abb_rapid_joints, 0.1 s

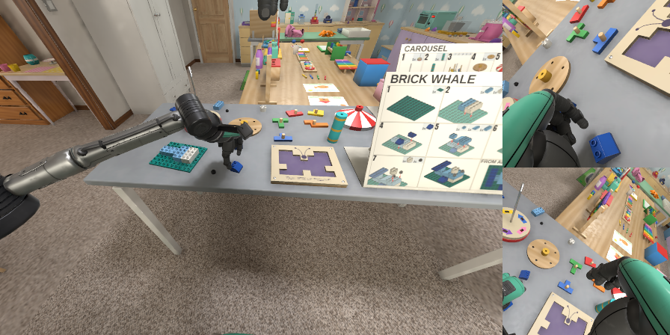R joints 138 15 -74 77 -99 103 -119, 544 15 395, 0 0 -100, 100 0 0, 96, tips 15 -12 123, 21 106 124, 4 106 125, -13 107 122, -28 104 102. L joints 89 45 -73 104 55 -68 43, 609 103 48, 0 0 -100, -95 30 0, 34, tips 15 -13 124, 15 -80 125, 6 -43 74, -10 -40 66, -22 -39 60. Torso joints 128. Base. Head 5 28. Camera 215 8 402, 71 8 -70, 8 -100 -2
T_ROB_R: MoveAbsJ [137.9,14.5,-74.3,77.2,-98.7,102.5,-119.1], vmax, fine, tool0;
T_ROB_R: g_MoveTo 96.0;
T_ROB_R: Set_thumb [14.9,-12.0,123.1];
T_ROB_R: Set_index [21.1,105.6,124.2];
T_ROB_R: Set_middle [3.9,106.3,125.3];
T_ROB_R: Set_ring [-12.5,106.7,121.6];
T_ROB_R: Set_little [-28.2,104.4,102.2];
T_ROB_L: MoveAbsJ [89.0,44.6,-73.3,103.9,54.8,-68.4,42.6], vmax, fine, tool0;
T_ROB_L: g_MoveTo 33.7;
T_ROB_L: Set_thumb [15.2,-12.9,123.8];
T_ROB_L: Set_index [14.9,-79.8,125.1];
T_ROB_L: Set_middle [6.0,-43.4,74.4];
T_ROB_L: Set_ring [-10.2,-40.4,66.0];
T_ROB_L: Set_little [-21.6,-38.6,59.5];
Set_torso [127.9];
Set_base [0.0,0.0,0.0];
Set_head [5.0,28.1];

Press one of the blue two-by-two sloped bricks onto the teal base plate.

T_ROB_L: MoveAbsJ [87.7,44.3,-73.8,103.2,53.5,-66.9,42.5], vmax, fine, tool0;
T_ROB_L: g_MoveTo 25.9;
T_ROB_L: Set_thumb [15.2,-15.9,123.8];
T_ROB_L: Set_index [14.9,-77.8,125.1];
T_ROB_L: Set_middle [6.0,-44.4,74.4];
T_ROB_L: Set_ring [-9.2,-40.4,66.0];
T_ROB_L: Set_little [-20.6,-38.6,59.5];
